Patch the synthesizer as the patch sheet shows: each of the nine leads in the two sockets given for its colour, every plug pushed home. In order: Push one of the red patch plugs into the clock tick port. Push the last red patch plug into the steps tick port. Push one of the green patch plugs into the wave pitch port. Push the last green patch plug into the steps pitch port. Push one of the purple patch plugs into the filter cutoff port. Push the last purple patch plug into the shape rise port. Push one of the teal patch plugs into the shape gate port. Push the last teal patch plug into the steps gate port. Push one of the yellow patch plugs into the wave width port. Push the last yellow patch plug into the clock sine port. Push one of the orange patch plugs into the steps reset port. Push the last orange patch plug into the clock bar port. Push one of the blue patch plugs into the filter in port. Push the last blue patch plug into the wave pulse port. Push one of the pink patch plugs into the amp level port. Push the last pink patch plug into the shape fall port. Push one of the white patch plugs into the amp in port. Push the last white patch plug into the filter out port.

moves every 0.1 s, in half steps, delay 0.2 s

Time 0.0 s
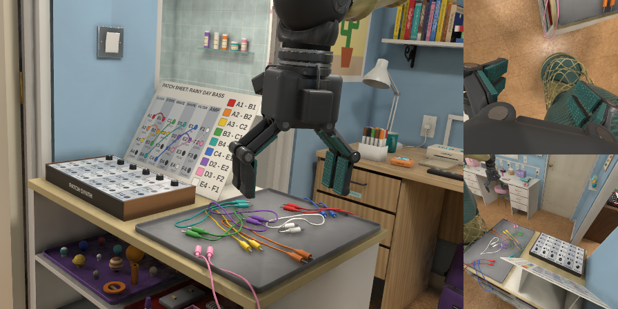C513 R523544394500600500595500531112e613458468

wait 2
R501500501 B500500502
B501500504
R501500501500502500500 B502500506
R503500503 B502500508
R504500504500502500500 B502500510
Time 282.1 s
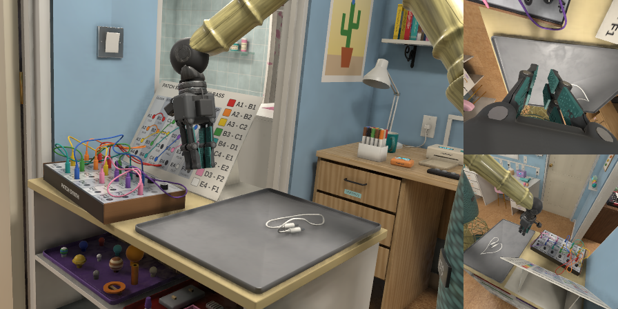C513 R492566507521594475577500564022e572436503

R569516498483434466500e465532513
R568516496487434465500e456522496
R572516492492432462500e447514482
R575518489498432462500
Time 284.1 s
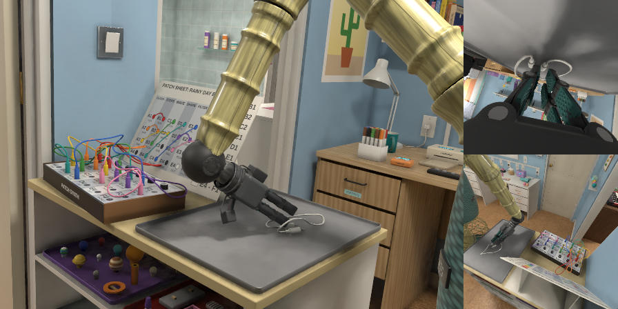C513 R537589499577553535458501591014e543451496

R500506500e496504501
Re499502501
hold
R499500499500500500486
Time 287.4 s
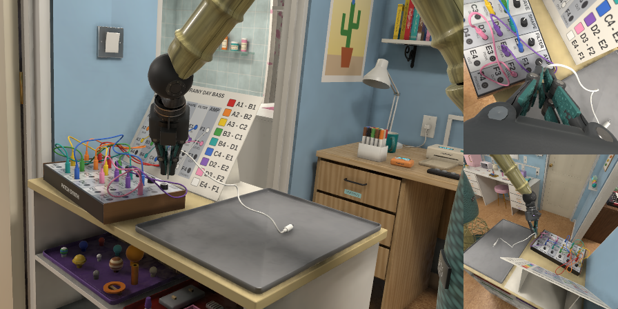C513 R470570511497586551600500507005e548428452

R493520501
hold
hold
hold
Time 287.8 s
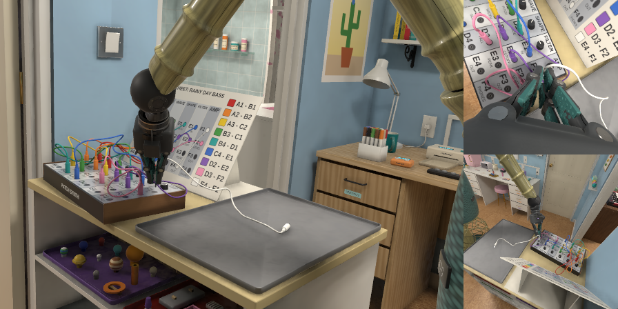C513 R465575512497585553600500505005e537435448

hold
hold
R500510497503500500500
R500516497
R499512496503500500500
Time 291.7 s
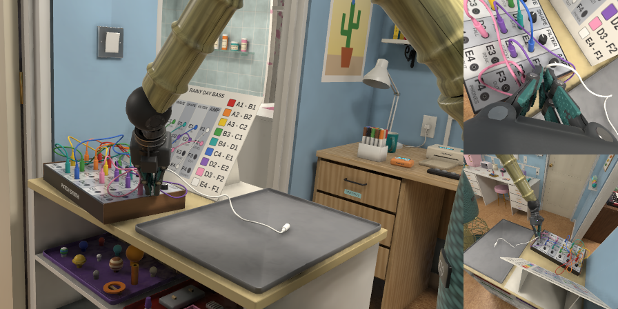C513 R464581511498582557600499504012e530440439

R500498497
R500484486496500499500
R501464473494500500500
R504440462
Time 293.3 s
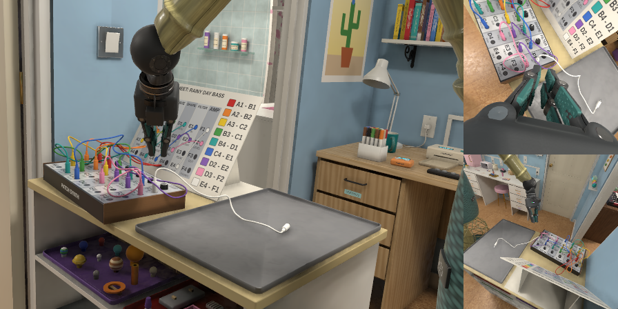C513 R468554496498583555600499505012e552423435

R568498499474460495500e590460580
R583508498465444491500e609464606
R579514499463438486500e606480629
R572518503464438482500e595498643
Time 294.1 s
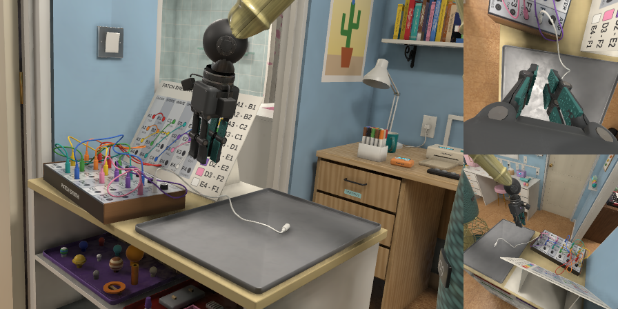C513 R494558496490599512574499568022e584416473

R545516508478438465500e507552602
R543516508484440462500e485550575
R540516505490438459500e464542546
R538516504492438459500e448530522
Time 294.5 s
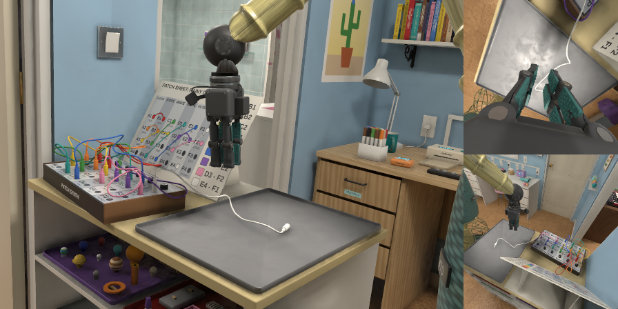C513 R505561497513599496536500593022e590425497

R537516502498440459500e436520499
R535518501502438458500e430514482
R535518498507438459500e425508466
R535518495512440462500e424500451
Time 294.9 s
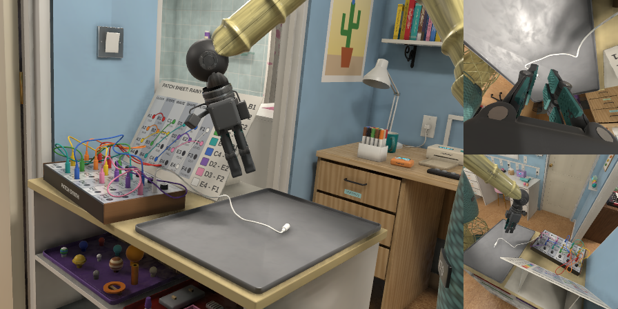C513 R514564499541591504491500600022e582432503

R538520492518438462500e423496436
R542524491522434463500e421496420
R545528488525436466500e423496410
R548530485528438471500e420498402
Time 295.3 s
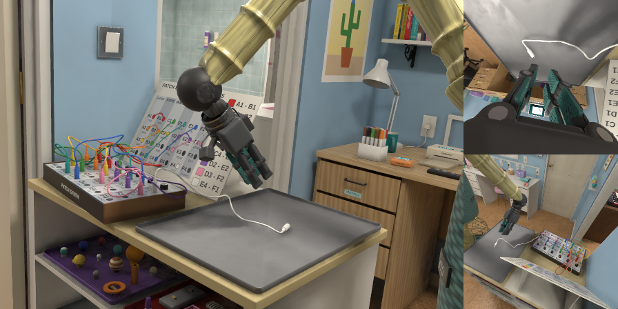C513 R522569498556575535447500585022e566433494

R552540484529442476500e411510396
R551552482528446480500e401528398
R538550487521462487500e413538423
R521538493511482494500
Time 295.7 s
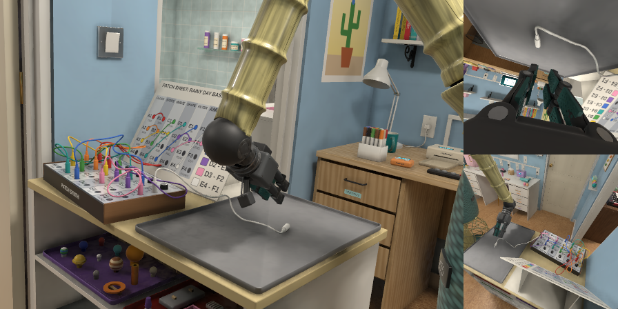C513 R532576495545553572415500553022e549433474

R510524498504494499500
R504510499500498500500
R501500499
hold
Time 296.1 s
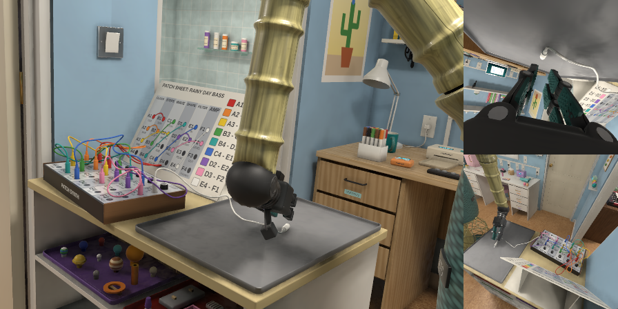C513 R536584494537545581409500541022e535440463

R500500500500500500494
R504512499
R508524497500502500500
R508526497
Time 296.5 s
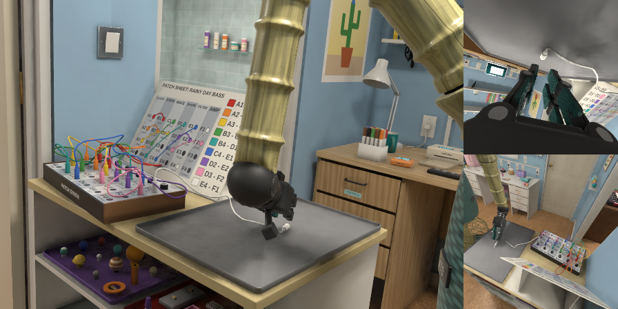C513 R537584494536545581409500541016e535440463

R504522499
R501518499e486516509
R500514500
R500512500
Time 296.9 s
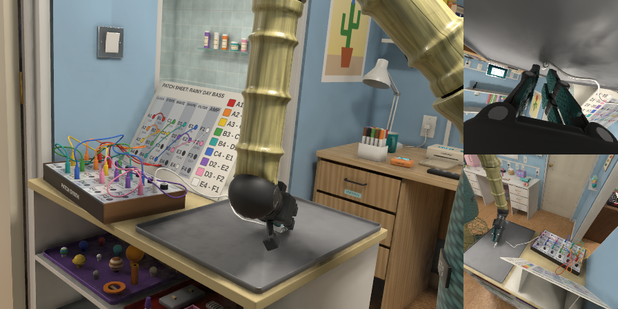C513 R538589493537545581409500542016e530444462

R500508500
hold
hold
R501500499500500500484
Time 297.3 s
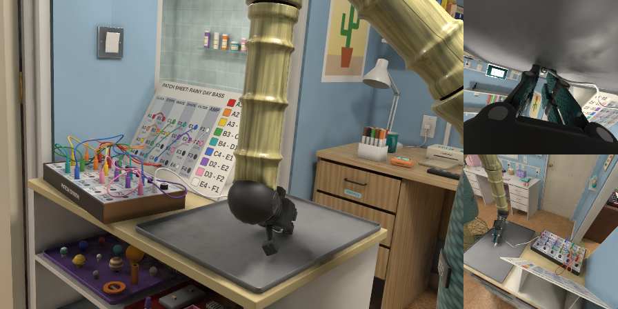C513 R538591493537545581409500542016e528447463

hold
hold
hold
hold
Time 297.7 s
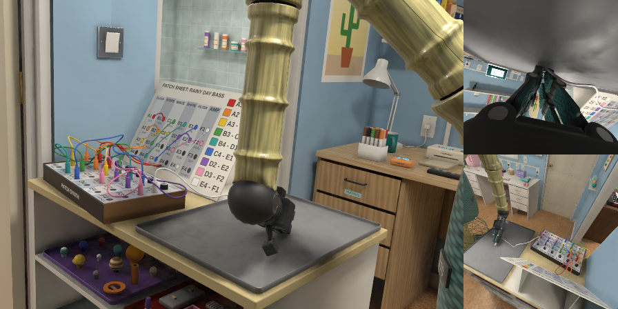C513 R538591493537545581409500542006e528447463

hold
R499470501496504501500
R497436503494512503500e574440525
R496408504489526509500e615418548
R492394509483536512500e642418563
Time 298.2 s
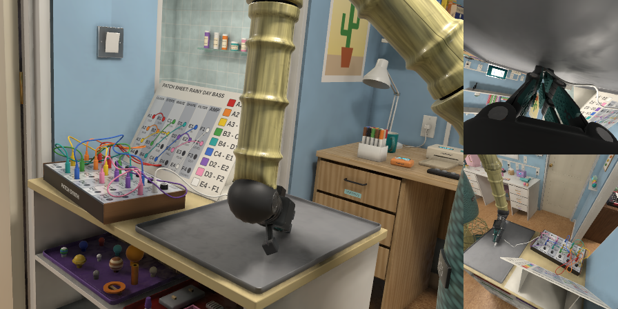C513 R538589493538546580410500543006e531444464

R483388512478546514500e655430573
R473390513475556520500e647452576
R458402515475562526500e621474571
R444426515479562527500e583494561
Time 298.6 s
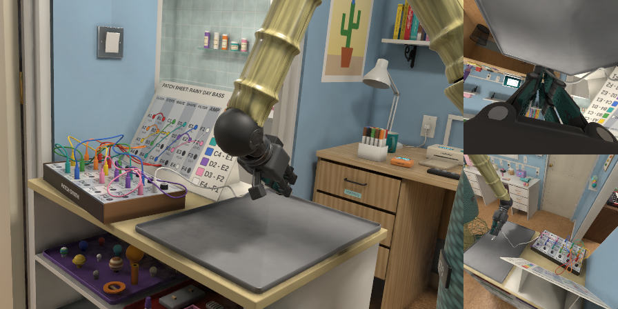C513 R536568495551559563422500563006e560428476

R434452514483562528500e550508552
R427472512486562531500e530514546
R424488512489562534500e519514541
R422498511493562535500e515512534
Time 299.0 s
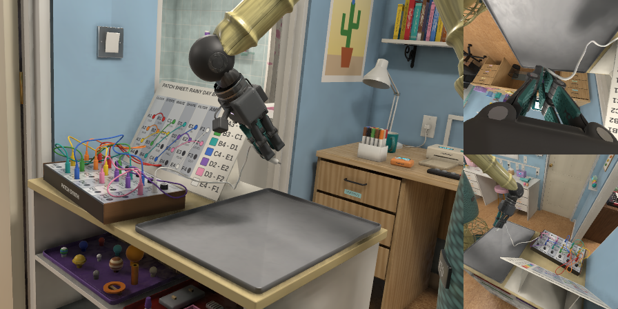C513 R525551498557578526458500591006e580425490

R419504508499562538500e512508522
R417504505503562540500
R417504502506564540500
R417506502510564538500
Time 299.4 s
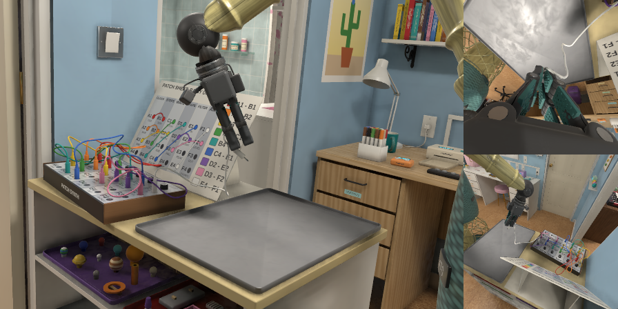C513 R508550500541591499503500600006e582428497

R412508501515564537500
R408508500519562535500
R407506498523560531500e448478413
R405506500526560528500e429482392
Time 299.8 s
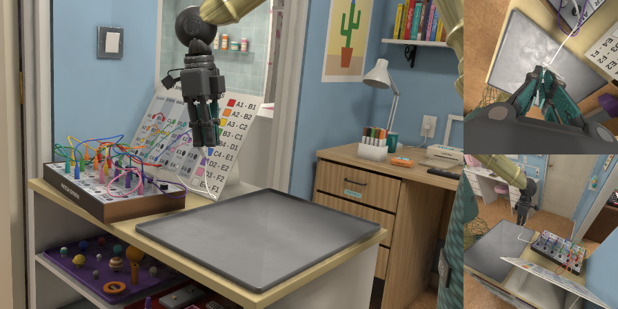C513 R490552501513599493548500588006e580425491

R398508501529560525500e414494382
R390510504531560522500e401510389
R383512506533558518500e394530405
R378518507533558515500e384548418
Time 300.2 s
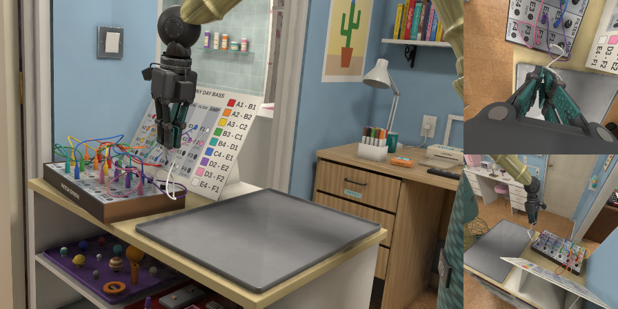C513 R470553501494599510581499558006e565422471

R384534507531552511500e376566415
R395554507528542508500e372582408
R419570505520530505500
R451576502513516504500
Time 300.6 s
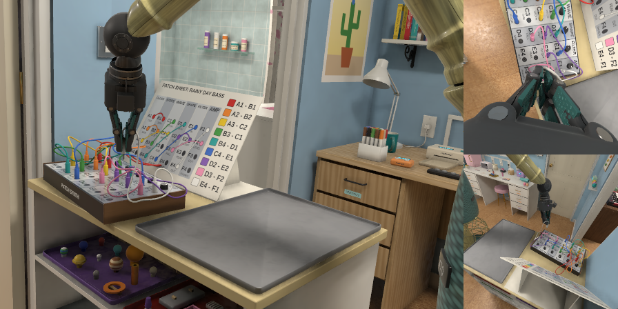C513 R446557503494593535598499520006e542432453

R476566502506506503500
R492548500
R497526497501500501500
hold
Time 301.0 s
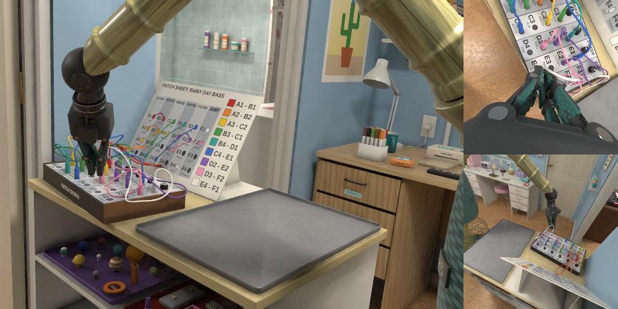C513 R434571505498589545600500505006e523447443

hold
hold
hold
R500504500
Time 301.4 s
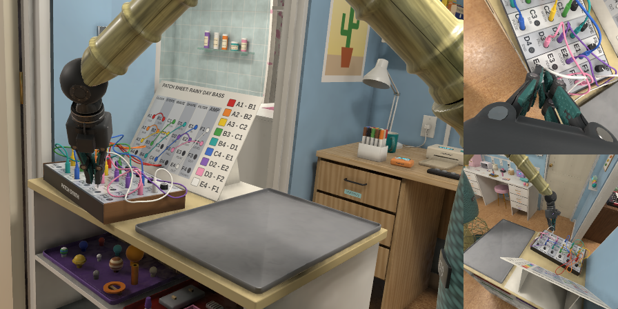C513 R433575504497589546600500505006e522449442

R500508500501500499500
R501510501503500500500
R501510501
R500510500
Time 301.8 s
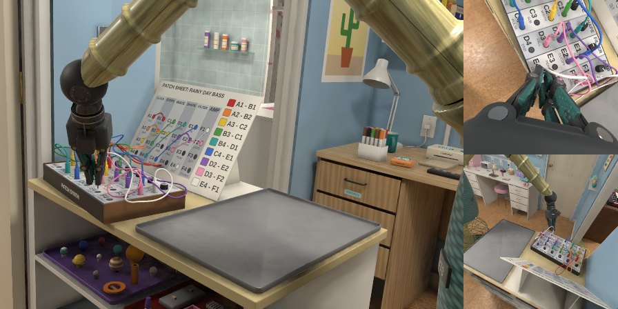C513 R433575504498589546600500505006e521449442

R500512500
R500512500
R500514500
R500516500
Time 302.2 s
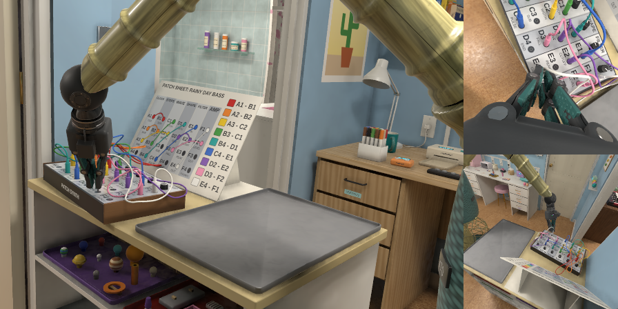C513 R433577505497588547600500505006e520451440

R500518500
R500516500e493508504
R500520500e493508507
R500524500499500499500e493510510
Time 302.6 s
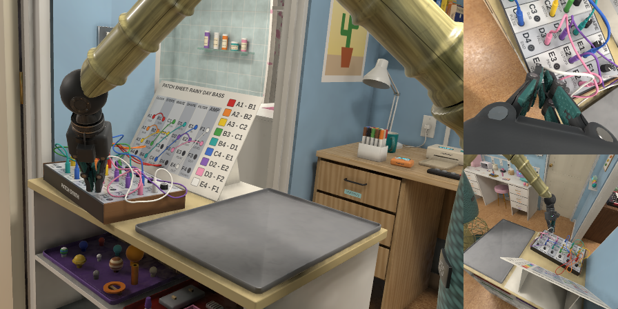C513 R433579505497588547600500505006e519452440

R500526500
R500524500
R500528500
R501534501
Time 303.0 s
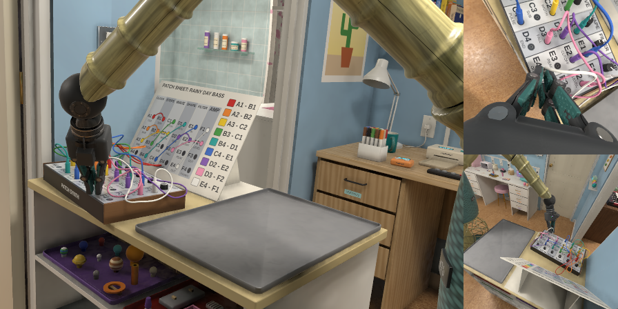C513 R433581504497587549600500505006e518453439

R501538501
R499504501496500499500
hold
hold
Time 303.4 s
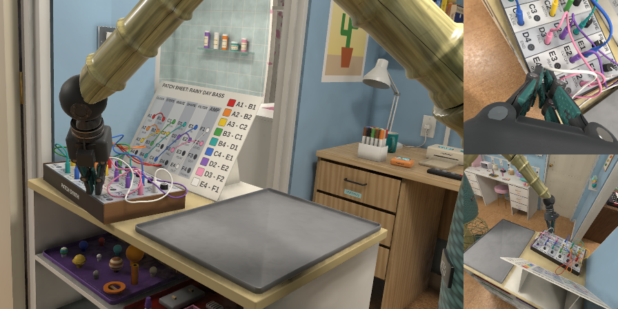C513 R433581504497586550600501505006e517453438

hold
hold
hold
R500500500500500500500
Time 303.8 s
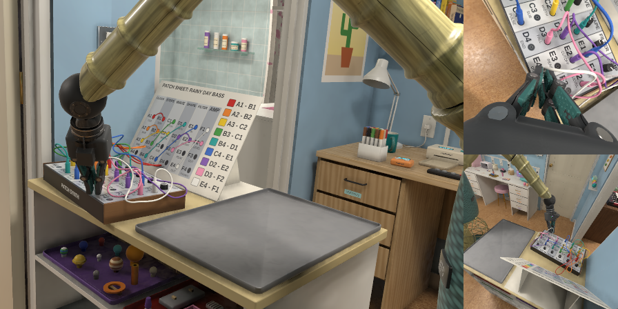C513 R433581505497587549600500505006e518453439

hold
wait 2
R500500500500500500510
R500500500500500500506
hold
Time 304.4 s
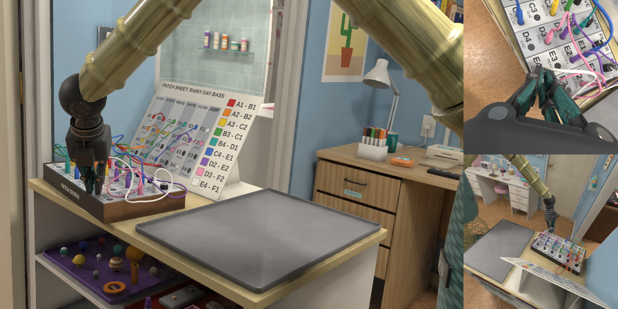C513 R433581505498587549600500505006e518453439

hold
R500492494
R501470482497500500500
R504444467
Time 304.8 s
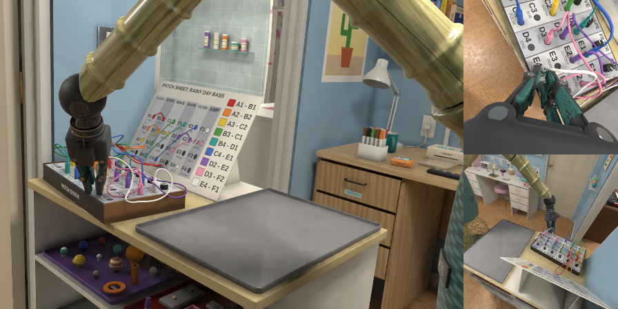C513 R433581505498587549600500505012e518453439

R508420460
R512414459
R518422470e547454490
R522442483e540462497
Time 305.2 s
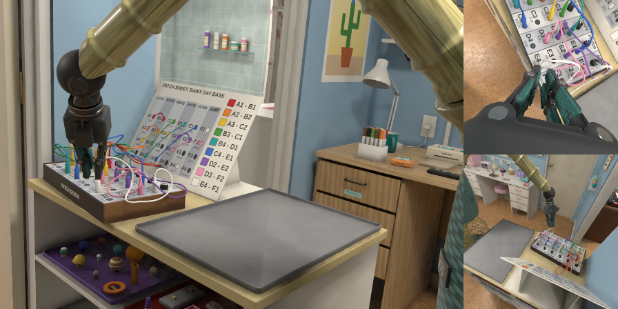C513 R434567498497588548600501505012e524446435

R516470496499500499500e523480500
hold
R499502499
hold
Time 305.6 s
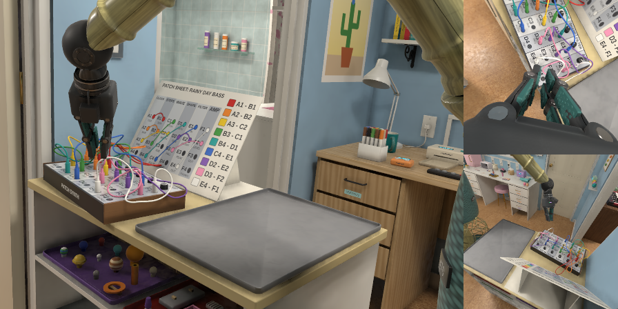C513 R438557494497588547600500505012e532438433

R501492499500500500540
R504476493500500500540
R508458489500500500540
R515432484500500500534
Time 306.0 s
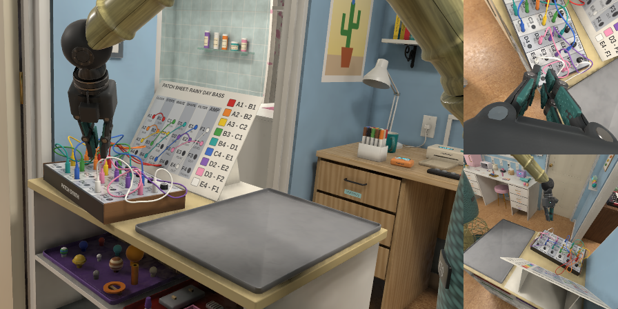C513 R438556494498588547600500505017e532438433

R518422481e545464491
R514432483e540468494
R508456489e524480495
R503480494e511492497
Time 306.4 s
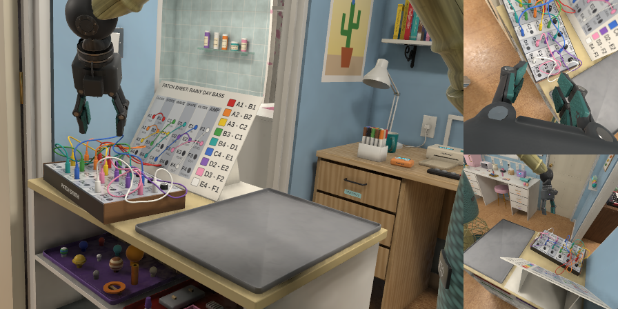C513 R441542491497588547600500505060e539432431

R501494499e503498500
Re499500501
R500500500
hold
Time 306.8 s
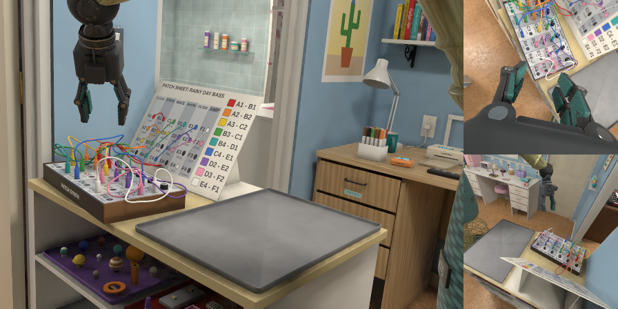C513 R441538490498588547600500505060e543429430

hold
R499500499
hold
hold
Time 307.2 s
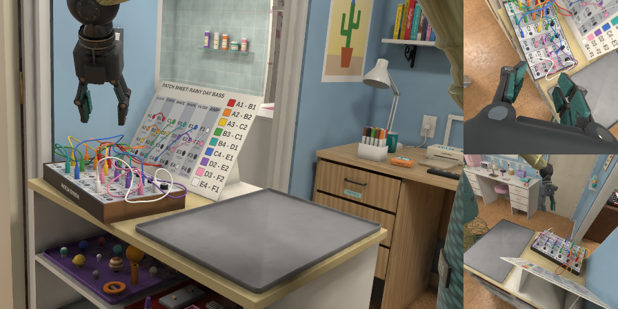C513 R441538490498588547600500505060e543429430

hold
hold
hold
hold
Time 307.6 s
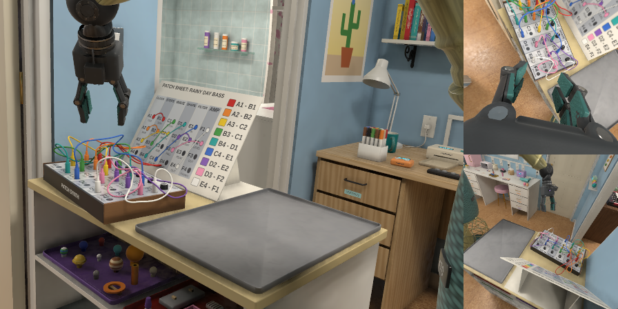C513 R441539489498588547600500505060e543429430

done
